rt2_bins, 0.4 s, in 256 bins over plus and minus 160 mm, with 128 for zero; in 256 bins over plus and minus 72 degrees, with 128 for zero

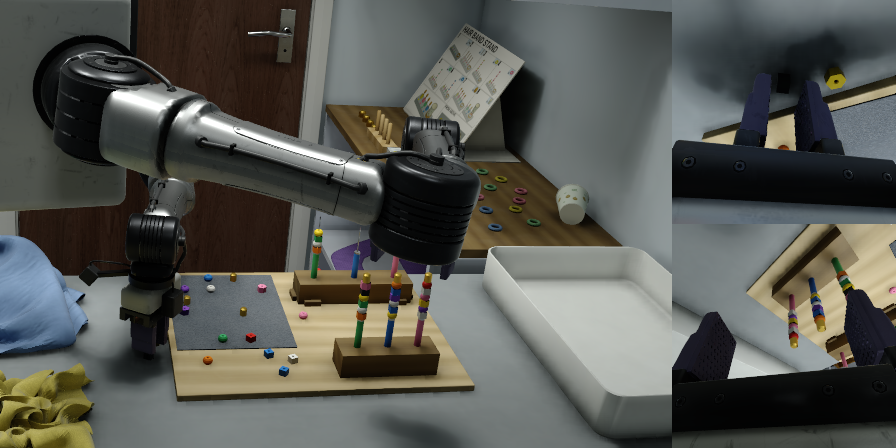R 491 -199 246, 0 0 -100, -70 71 0, 94. L 167 10 34, 0 0 -100, 70 71 0, 24. Base. Camera -179 -1295 831, 41 82 -39, 91 -40 11

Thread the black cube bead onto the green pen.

0 128 128 128 128 128 128 0 128 128 113 128 128 130 190 128 128 128
